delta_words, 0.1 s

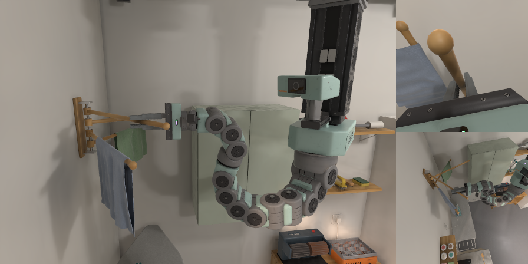R -197 141 749, -99 0 -16, 0 -100 0, 16. Base. Camera 1916, 0 23 97, 100 0 0

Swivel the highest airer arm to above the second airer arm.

R left 27 up 2 near 26 cw 6 close 6 B500500500
